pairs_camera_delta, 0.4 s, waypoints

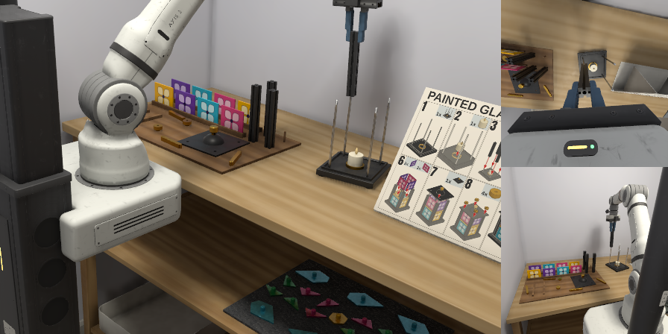R 259 -322 1534, -1 93 37, 88 18 -45, 20. Base. Camera 626, 6 -92 -39

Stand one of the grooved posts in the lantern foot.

position x=+1 y=+97 z=+37 rotation rx=+2.0 ry=-1.0 rz=+2.6 grip=-11 | base forward=+0 left=+0 turn_left=+0.0
